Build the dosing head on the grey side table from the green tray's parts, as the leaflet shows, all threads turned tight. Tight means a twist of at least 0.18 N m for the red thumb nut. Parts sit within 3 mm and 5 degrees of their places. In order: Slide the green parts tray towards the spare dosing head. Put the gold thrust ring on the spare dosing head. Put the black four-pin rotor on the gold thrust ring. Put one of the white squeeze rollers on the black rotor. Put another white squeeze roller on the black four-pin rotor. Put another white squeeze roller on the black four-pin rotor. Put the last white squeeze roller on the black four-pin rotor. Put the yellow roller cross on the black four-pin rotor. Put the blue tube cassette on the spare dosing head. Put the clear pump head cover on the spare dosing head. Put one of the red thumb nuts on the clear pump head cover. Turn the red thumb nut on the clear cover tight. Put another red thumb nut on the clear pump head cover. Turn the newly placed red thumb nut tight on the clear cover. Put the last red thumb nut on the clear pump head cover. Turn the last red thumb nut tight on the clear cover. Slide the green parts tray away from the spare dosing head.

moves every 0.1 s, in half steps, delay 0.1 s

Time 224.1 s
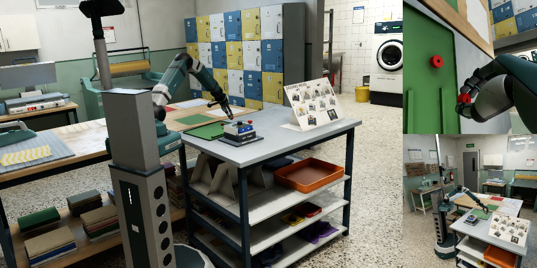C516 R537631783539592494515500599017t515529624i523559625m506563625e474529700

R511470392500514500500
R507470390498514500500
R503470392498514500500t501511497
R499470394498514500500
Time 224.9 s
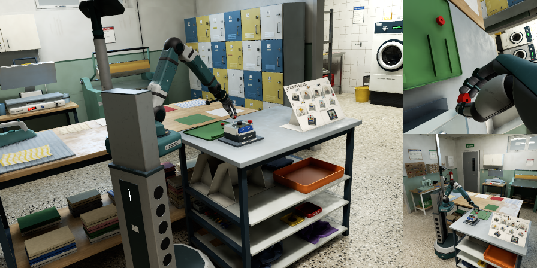C516 R538619741537592487534499594016t515530624i524558626m506563626e465509675

R494500452
R498508470500504500500t501508498i499497499
R500508486t500507498m500495498
hold
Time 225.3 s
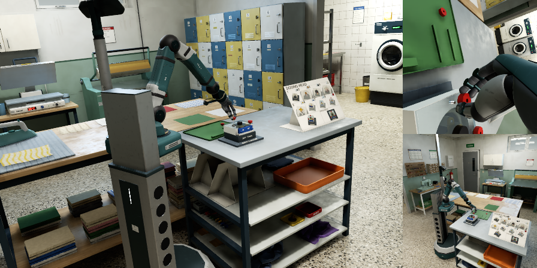C516 R536618730536592485538500592016t515529624i524559626m506563626e461506670

R502500498498500500500
hold
hold
hold
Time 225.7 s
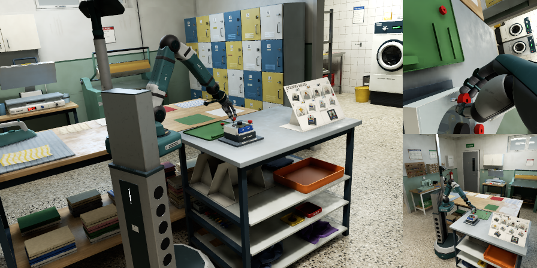C516 R536619730536592485539500592017t515529624i524559625m506563625e461506670

R498504500
R500508498
R500510498
R500508498
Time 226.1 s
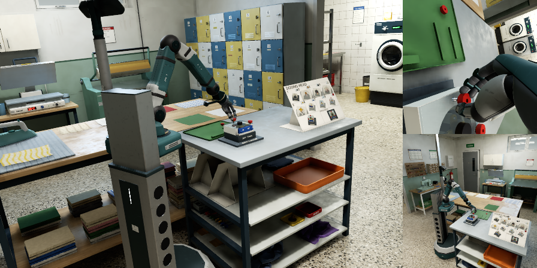C516 R536620729536592484539500592017t515529624i524559625m506563625e462507670

R500508500500500502500
R500510500
Rt502509498m500495498
R500500500500500500500t502511497i499497499m500494498
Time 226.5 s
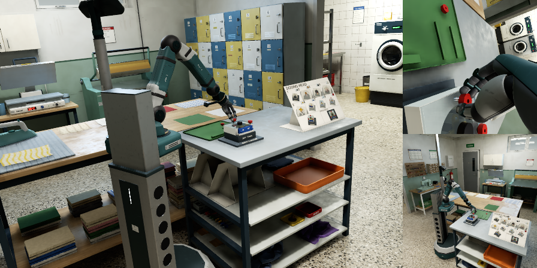C516 R536621729536592484539501592017t514529624i524558625m506563625e463507671

hold
hold
hold
hold
hold
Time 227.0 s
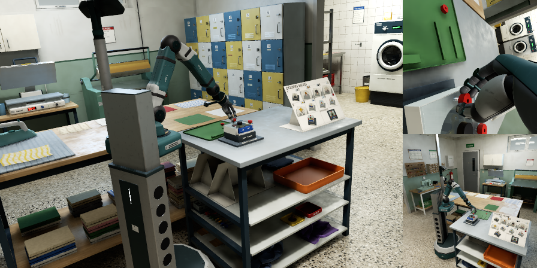C516 R536620729536592484539501592016t514529624i524558625m506563625e462507671

R498498500
R496496502498500502500
R496496502498498502500t502509498
R496498502496498502500t501507499i500497499m500495498
hold
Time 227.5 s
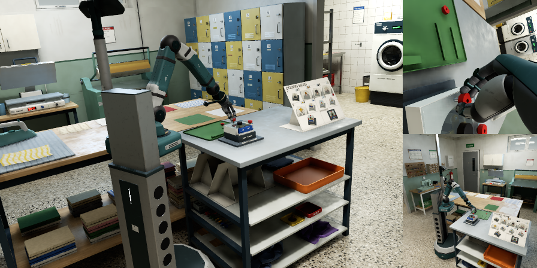C516 R536620730535592484538502592017t515529624i524559625m506563625e462507670

hold
Ri499498499
hold
hold
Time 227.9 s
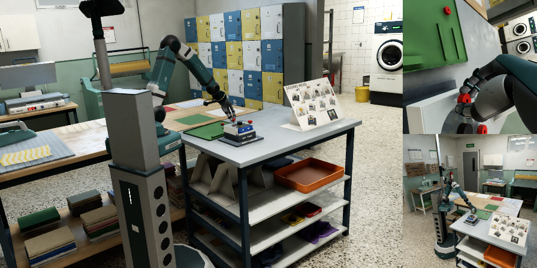C516 R535620730534592483538503593017t515529625i524559625m507563625e462507671

R500502500
R500504500
R500506500
hold
